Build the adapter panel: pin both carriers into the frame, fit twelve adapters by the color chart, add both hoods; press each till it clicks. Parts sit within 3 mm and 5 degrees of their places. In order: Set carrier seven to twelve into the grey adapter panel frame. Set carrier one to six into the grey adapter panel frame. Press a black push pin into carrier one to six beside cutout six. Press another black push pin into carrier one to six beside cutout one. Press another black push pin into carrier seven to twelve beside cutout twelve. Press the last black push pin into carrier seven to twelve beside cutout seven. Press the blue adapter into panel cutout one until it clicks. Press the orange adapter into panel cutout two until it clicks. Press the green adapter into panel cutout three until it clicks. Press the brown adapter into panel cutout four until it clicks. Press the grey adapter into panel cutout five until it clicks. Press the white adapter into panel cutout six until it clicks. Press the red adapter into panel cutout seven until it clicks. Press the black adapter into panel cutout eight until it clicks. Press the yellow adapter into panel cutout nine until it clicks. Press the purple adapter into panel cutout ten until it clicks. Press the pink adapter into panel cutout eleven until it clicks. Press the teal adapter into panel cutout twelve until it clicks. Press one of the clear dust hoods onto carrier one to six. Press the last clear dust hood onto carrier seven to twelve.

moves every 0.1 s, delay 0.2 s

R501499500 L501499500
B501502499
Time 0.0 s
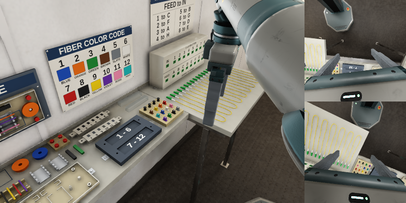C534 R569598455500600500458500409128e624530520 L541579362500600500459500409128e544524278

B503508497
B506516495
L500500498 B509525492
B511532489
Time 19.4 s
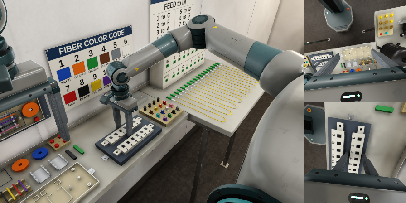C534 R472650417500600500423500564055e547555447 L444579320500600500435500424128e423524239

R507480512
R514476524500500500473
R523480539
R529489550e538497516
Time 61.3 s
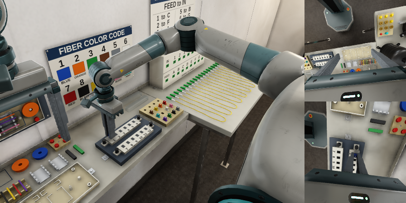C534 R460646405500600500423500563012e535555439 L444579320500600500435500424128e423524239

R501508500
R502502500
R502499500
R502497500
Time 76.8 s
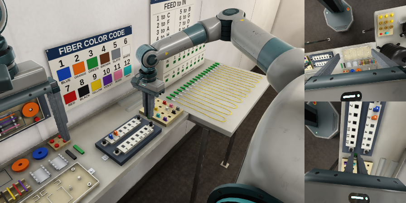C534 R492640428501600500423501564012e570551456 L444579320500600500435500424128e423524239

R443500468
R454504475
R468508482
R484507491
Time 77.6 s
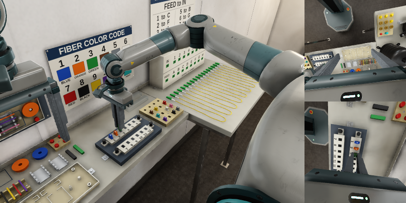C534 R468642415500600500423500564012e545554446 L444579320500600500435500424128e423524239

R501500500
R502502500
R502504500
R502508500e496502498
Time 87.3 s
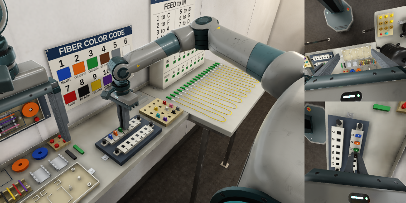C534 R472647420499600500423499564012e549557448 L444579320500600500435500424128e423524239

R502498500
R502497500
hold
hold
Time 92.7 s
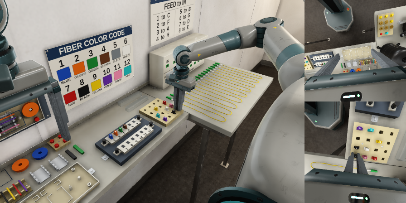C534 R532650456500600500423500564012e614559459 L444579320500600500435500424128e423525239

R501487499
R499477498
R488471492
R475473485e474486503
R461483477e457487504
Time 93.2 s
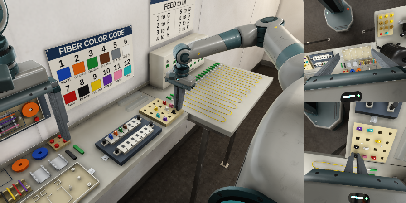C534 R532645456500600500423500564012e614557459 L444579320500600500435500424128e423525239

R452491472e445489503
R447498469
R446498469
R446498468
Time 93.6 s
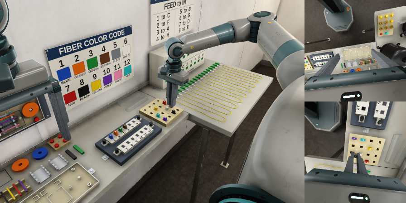C534 R518640449501600500423501564012e598553460 L444579320500600500435500424128e423524239

R447499468
R447499468e440497490
R447499469
R447499470
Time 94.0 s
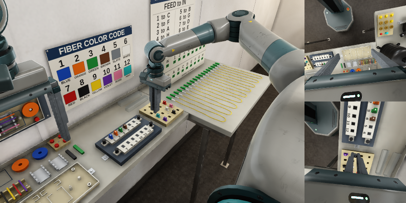C534 R500640438501600500423501564012e577553458 L444579320500600500435500424128e423524239

R450500471
R461504477
R474508484
R487507492
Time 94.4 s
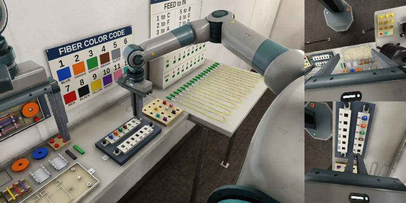C534 R482640428501600500423501564012e559553452 L444579320500600500435500424128e423524239

hold
hold
hold
hold
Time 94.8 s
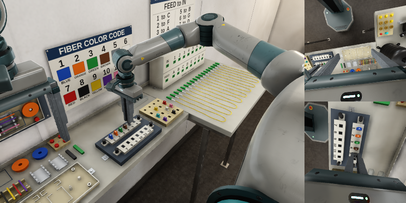C534 R476642425500600500423500563012e555554451 L444579320500600500435500424128e423524239

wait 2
R502500500
R502500501
hold
R502499500
hold
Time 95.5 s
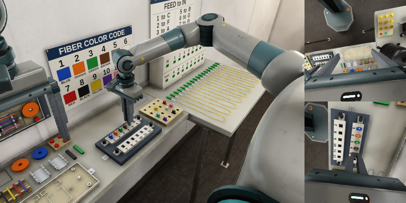C534 R477642425500600500423500563012e555554451 L444579320500600500435500424128e423524239

hold
hold
R501501500
R501504500
R501508499
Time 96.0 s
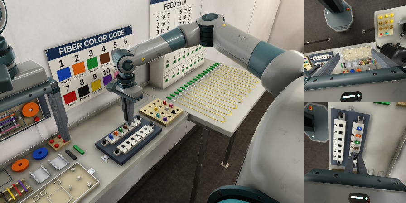C534 R477642425500600500423500564012e555554451 L444579320500600500435500424128e423524239

R502512499
R501516500
R502519500
R502518500
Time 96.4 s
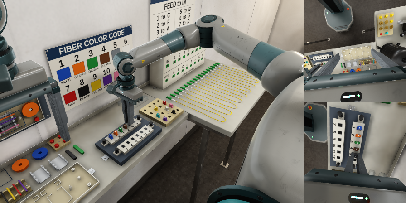C534 R477645425500600500423500563012e555556451 L444579320500600500435500424128e423524239

R502514500
R502509500500500500500
R502503500
R502500500
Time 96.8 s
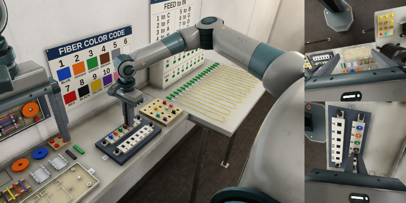C534 R477647425500600500423500564012e555557451 L444579320500600500435500424128e423524239

R502497500
hold
hold
hold
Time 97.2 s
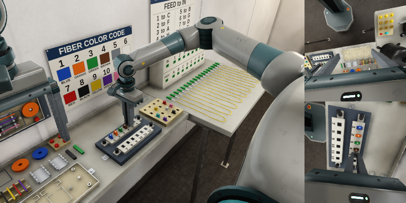C534 R477647425500600500423500563012e555557451 L444580320500600500435500424128e423524239

hold
hold
R501499500
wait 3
R502499500500500500516
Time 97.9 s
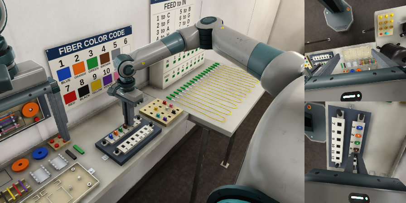C534 R477647425500600500423500563012e555557451 L444579320500600500435500424128e423524239

hold
hold
R501499499
hold
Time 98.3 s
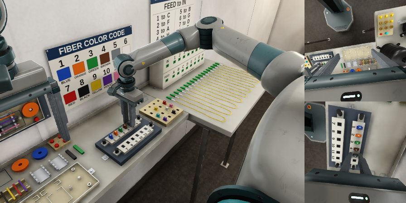C534 R477647425500600500423500564028e555557451 L444579320500600500435500424128e423524239

R501493499
R502485500
R512480507
R524481516
R538487526
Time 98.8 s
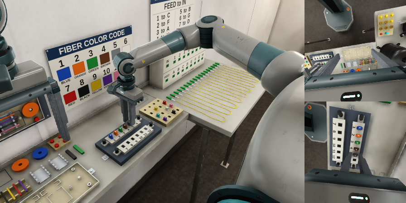C534 R477644425500600500423500564028e555556451 L444579320500600500435500424128e423524239

R547493533
R552498537
R553499538e555500512
R553499537e553499509
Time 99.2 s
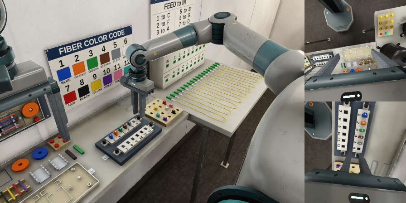C534 R491640436499600500423500563028e572554457 L444579320500600500435500424128e423524239

R552499536
R552500536
R550502535
R538508527
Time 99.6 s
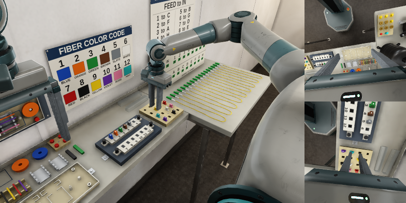C534 R507640447499600500423500563028e587554459 L444579320500600500435500424128e423524239

R523515515
R510515505
R503509501
hold
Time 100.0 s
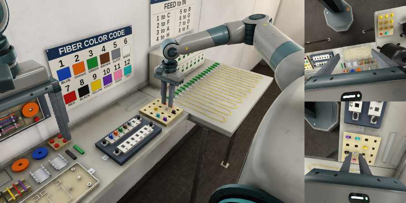C534 R519644456500600499423500563028e602557460 L444579320500600500435500424128e423524239

hold
hold
hold
R500499499
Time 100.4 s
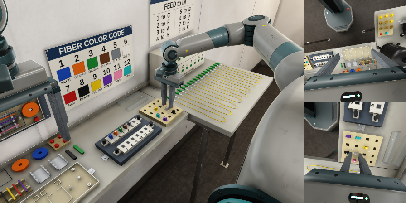C534 R519645456500600500423500563028e602558460 L444579320500600500435500424128e423524239

R499499499
hold
hold
hold
R501505499
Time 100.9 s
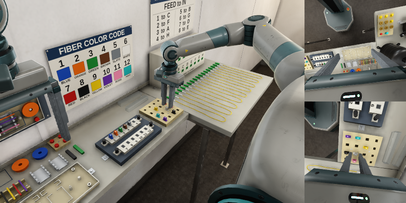C534 R519645456500600500423500563028e602558460 L444579320500600500435500424128e423524239

R501510499
R501513499
R500511499
R500507499
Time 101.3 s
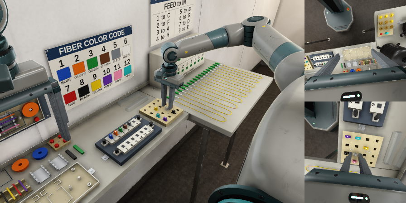C534 R519648456500600500423500563028e601559460 L444579320500600500435500424128e423524239

hold
R501500499
R501499499500500500473
hold
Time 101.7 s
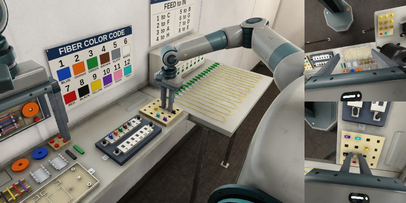C534 R519650456500600500423500563028e601560460 L444579320500600500435500424128e423524239

hold
hold
R501497499
R501488499e499493500
R499477498e498486499
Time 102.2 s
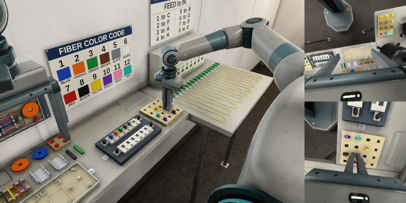C534 R519650456500600500423500563012e601560460 L444579320500600500435500424128e423524239

R488471490e486483499
R474474481e472487499
R459481471
R450491466
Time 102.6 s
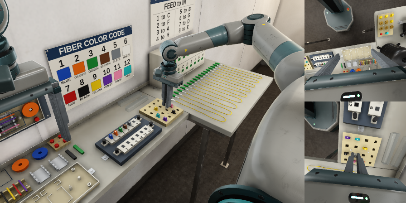C534 R517643454500600500423500564012e601556460 L444579320500600500435500424128e423525239

R447497463
R446499462
R447499462e439500488
R449500463e440498485
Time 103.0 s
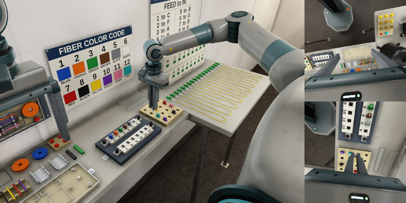C534 R500640443501600500423501563012e584554459 L444579320500600500435500424128e423524239

R459504470e451501486
R471508479e467505490
R486507489e483508495
R495503496e493504498
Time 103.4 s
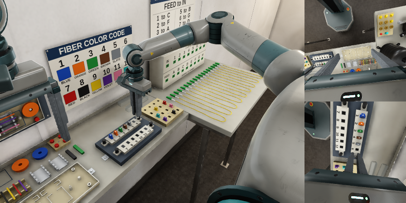C534 R482641431501600500423501564012e562554453 L444579320500600500435500424128e423524239

Re497502499
hold
hold
hold
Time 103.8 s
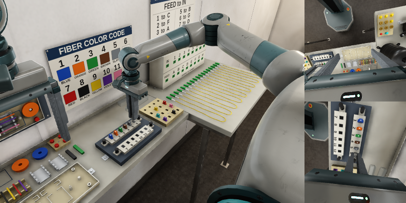C534 R481642430500600500423500564012e561554453 L444579320500600500435500424128e423524239

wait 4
R501502500
R501505500
R501509500
R501512500
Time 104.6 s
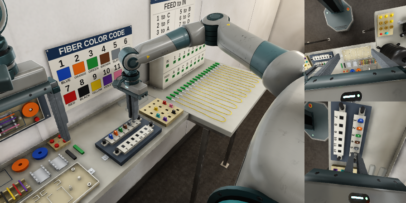C534 R481643430500600500423500563012e561555453 L444579320500600500435500424128e423525239

R501516500
R502519500
R502518500
R502516500
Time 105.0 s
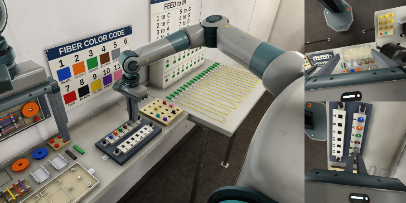C534 R481646430500600500423500563012e560557453 L444579320500600500435500424128e423525239

R502509500
R502503500
R502500500
R502498500
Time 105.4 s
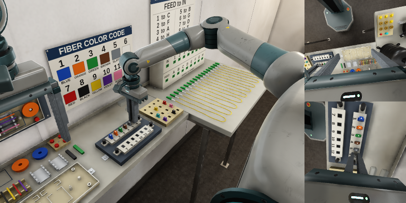C534 R481647430500600500423500564012e560558453 L444579320500600500435500424128e423525239

R502497500
hold
hold
R502497499500500500516
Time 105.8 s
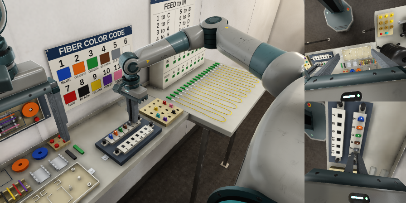C534 R481647430500600500423500563012e560557453 L444579320500600500435500424128e423525239

hold
R501498499
hold
R501496500
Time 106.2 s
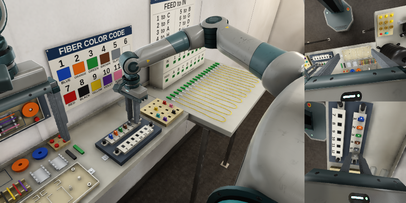C534 R481646430500600500423500564028e560557453 L444579320500600500435500424128e423525239

R501489500
R507483506
R517481517
R529485529
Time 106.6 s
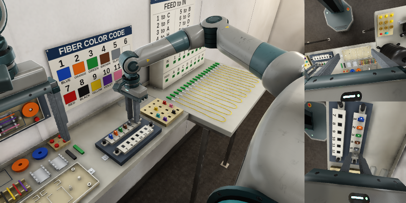C534 R481645430500600500423500564028e560557453 L444579320500600500435500424128e423525239

R538492539e540496511
R543497545
R545499547
R545499546
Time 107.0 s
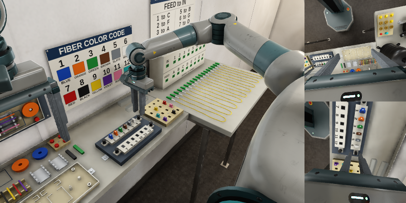C534 R488640438500600500423500564028e570554456 L444579320500600500435500424128e423525239

R545499546
R544500545
R543501545e539502502
R536506537
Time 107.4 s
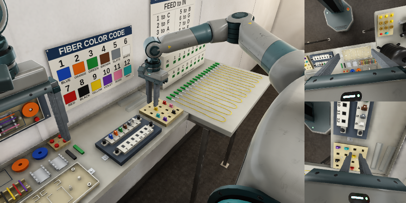C534 R505640456500600499423500563028e591555460 L444579320500600500435500424128e423525239

R524513524
R512516511
hold
R500504500501500500500
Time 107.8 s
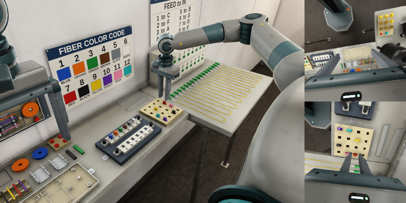C534 R516642468500600499423500564028e599556460 L444579320500600500435500424128e423525239

hold
hold
hold
R501499499
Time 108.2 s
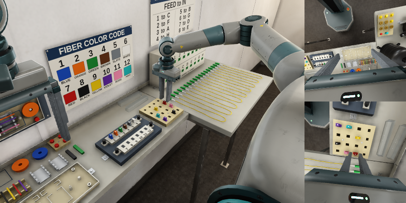C534 R517645469500600500423500563028e599558460 L444579320500600500435500424128e423525239

R501500499
R501505499
R500510499
R500512499
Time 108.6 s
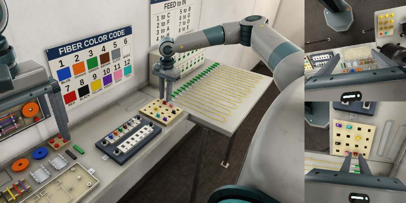C534 R517645469500600500423500563028e599558460 L444579320500600500435500424128e423524239

R500511499
R501507499
hold
hold
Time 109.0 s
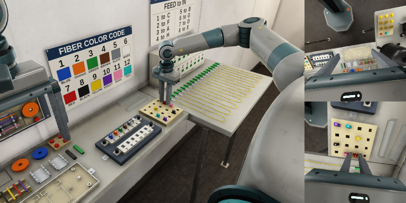C534 R517649469500600500423500563028e599559460 L444579320500600500435500424128e423524239

R501499499500500500473
hold
hold
hold
